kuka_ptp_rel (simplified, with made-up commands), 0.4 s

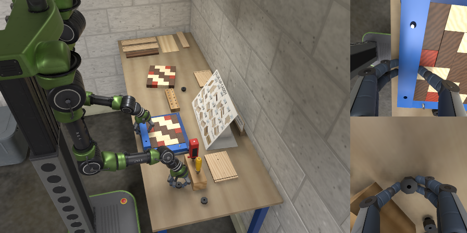R joints -7 -5 83 -29 -47 -132, 472 -208 23, 0 0 -100, -90 44 0, 27, tips 0 -23 145, 12 22 146, -12 21 146. L joints -17 -25 107 -15 -45 -156, 351 162 70, 0 0 -100, 100 0 0, 35, tips 0 26 145, 12 -26 146, -12 -26 146. Torso joints 841. Base. Camera 258 -1047 1345, 16 70 -69, 97 -22 0

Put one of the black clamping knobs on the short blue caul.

R: PTP_REL {A1 -1.07, A2 -3.28, A3 12.31, A4 4.35, A5 -7.35, A6 -7.14}
R: GRIP(10.8)
R: SET_thumb({thumb_x 0.0, thumb_y 3.4, thumb_z -1.2})
R: SET_index({index_x 0.0, index_y -3.4, index_z -1.2})
R: SET_middle({middle_x 0.0, middle_y -3.8, middle_z -1.0})
L: PTP_REL {A1 -0.03, A2 -0.07, A3 0.06, A4 -0.04, A5 0.03, A6 0.05}
L: GRIP(20.0)
